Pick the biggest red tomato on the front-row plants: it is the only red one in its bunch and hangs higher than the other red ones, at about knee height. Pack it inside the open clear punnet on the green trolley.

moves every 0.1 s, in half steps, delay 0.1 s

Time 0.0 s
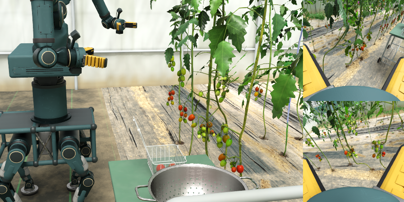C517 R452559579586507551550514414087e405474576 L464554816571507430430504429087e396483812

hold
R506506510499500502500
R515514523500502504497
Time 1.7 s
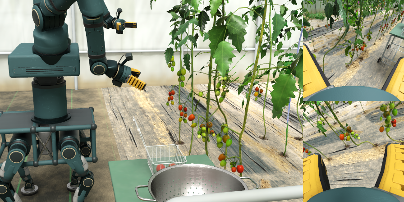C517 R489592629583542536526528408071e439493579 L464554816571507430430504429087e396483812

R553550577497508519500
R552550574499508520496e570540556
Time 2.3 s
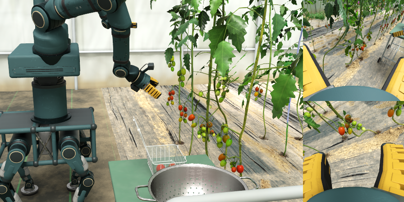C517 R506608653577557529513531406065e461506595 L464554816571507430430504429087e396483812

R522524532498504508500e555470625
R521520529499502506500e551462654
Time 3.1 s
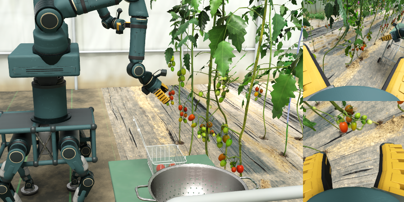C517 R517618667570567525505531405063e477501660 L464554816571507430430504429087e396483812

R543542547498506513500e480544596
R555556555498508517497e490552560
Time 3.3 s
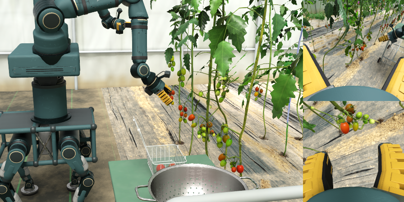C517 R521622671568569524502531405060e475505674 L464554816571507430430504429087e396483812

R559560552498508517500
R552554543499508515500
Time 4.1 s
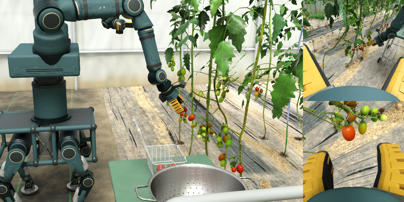C517 R535636682560578519492530405059e475519680 L464554816571507430430504429087e396483812

hold
hold
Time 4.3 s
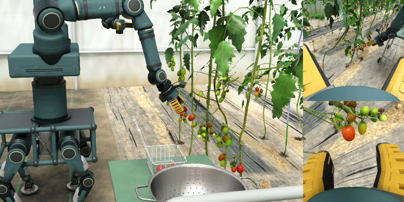C517 R535636682560578519492530405057e475519680 L464554816571507430430504429087e396483812

hold
R508510506500500500497
R517524511500500500492e497528510
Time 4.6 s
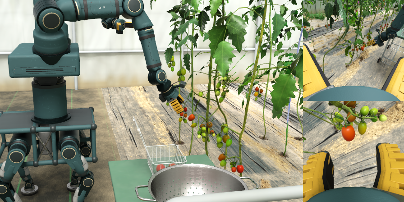C517 R535636682560578519492530405055e475519680 L464554816571507430430504429087e396483812

R528538516
R537544519500500500495
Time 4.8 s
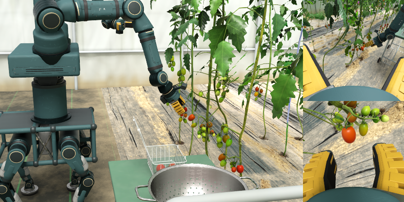C517 R537639683560578519492530405050e475522681 L464554816571507430430504429087e396483812

R540548518e497566501
R540544518500502500496e496564498
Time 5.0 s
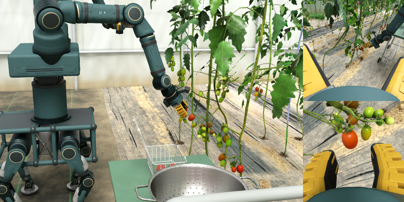C517 R542644685560578519492530405047e475528680 L464554816571507430430504429087e396483812

R532534516e497550492
R526528511e499544488
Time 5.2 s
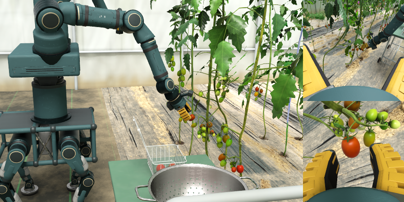C517 R546648687560578519491530405044e475535680 L464554816571507430430504429087e396483812

R521520506
R515514506
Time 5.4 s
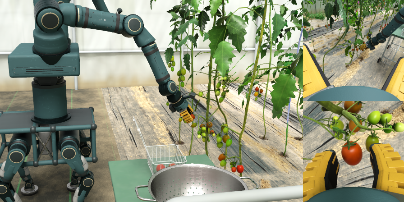C517 R548651688560578519491530405044e475540679 L464554816571507430430504429087e396483812

hold
R502502501
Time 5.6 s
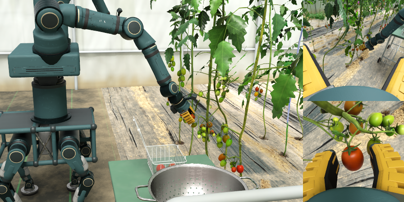C517 R550653689560578519491530405044e475543678 L464554816571507430430504429087e396483812

hold
R500500500500500500468
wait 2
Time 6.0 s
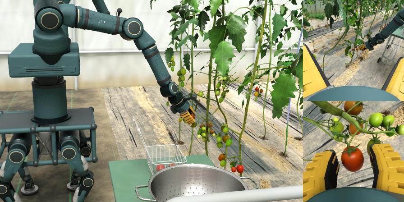C517 R550653689560578519491530405044e475544678 L464554816571507430430504429087e396483812

hold
hold
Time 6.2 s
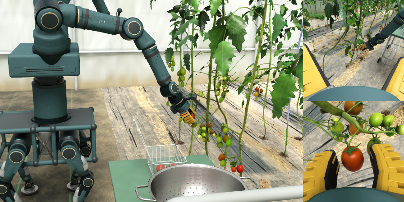C517 R550653689560578519491530405040e475543678 L464554816571507430430504429087e396483812

hold
hold
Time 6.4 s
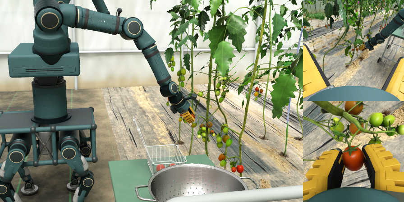C517 R550652689560578519491530405025e475543678 L464554816571507430430504429087e396483812

hold
R492506503
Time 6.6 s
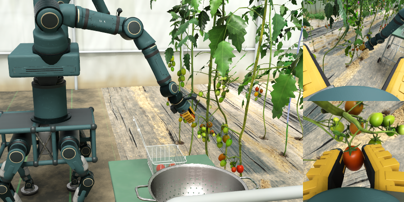C517 R550652689560578519491530405024e475543678 L464554816571507430430504429087e396483812

R485512503
R476516508499500502490
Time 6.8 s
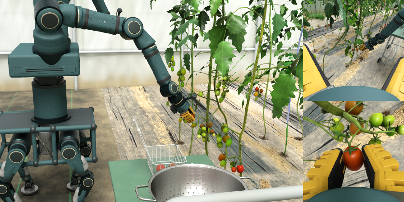C517 R550652689561577519491530405023e475543678 L464554816571507430430504429087e396483812

R467522508
R477512506
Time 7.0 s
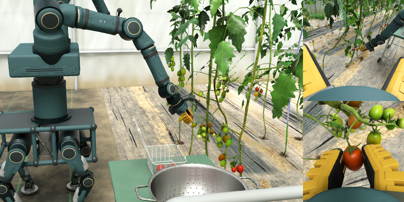C517 R547654690560578519491530405023e474544680 L464554816571507430430504429087e396483812

R482510504
R490504502
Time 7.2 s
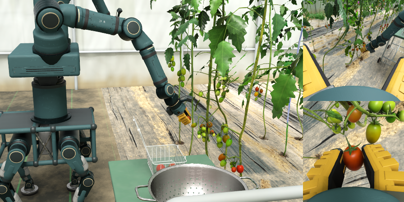C517 R544656690560578519491529405023e473544682 L464554816571507430430504429087e396483812

hold
R500500500500498500494
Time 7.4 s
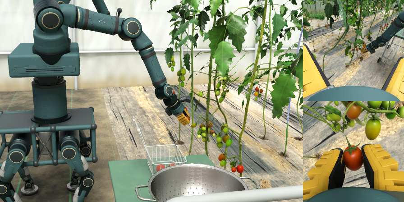C517 R544656690560578519491530405022e473544683 L464554816571507430430504429087e396483812

hold
R500500500500500500500
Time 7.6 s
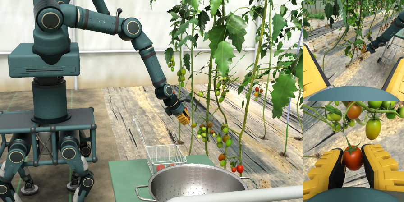C517 R544656690560578519492529405022e473544683 L464554816571507430430504429087e396483812

hold
R500500500500500500504
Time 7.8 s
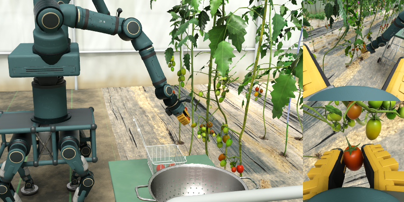C517 R544656690560578519492530405022e473544683 L464554816571507430430504429087e396483812

hold
hold
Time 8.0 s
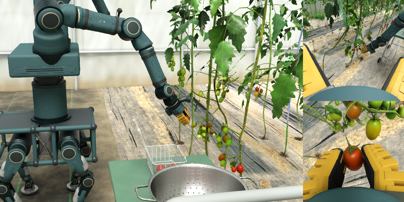C517 R544656690560578519492530405022e473544683 L464554816571507430430504429087e396483812

R487486491500500500492
R473468482
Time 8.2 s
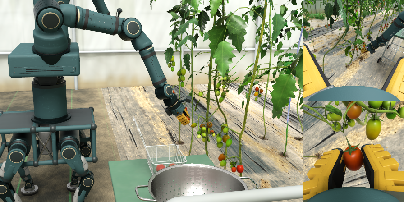C517 R543656690560578519492530405022e473544683 L464554816571507430430504429087e396483812

R462448465
R453440447500502500500
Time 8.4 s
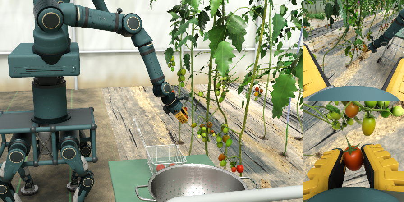C517 R540651688560578519492530405022e473540684 L464554816571507430430504429087e396483812

R454440427495508502500
R460446412491514504504
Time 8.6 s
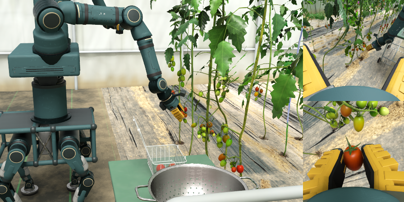C517 R534645681560578518490529405022e474531685 L464554816571507430430504429087e396483812

R471456404489518503500e498450499
R477462396487520503500e497466501
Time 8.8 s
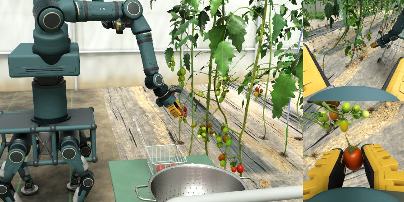C517 R530639672560579512485526405022e474524685 L464554816571507430430504429087e396483812

R480464398487520503500e498474499
R481464393487520504500e496482503
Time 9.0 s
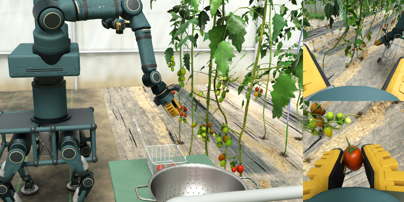C517 R528635661560580504478521405022e473520685 L464554816571507430430504429087e396483812

R481468393487520504500e493494514
R481470393487520504500e497500505
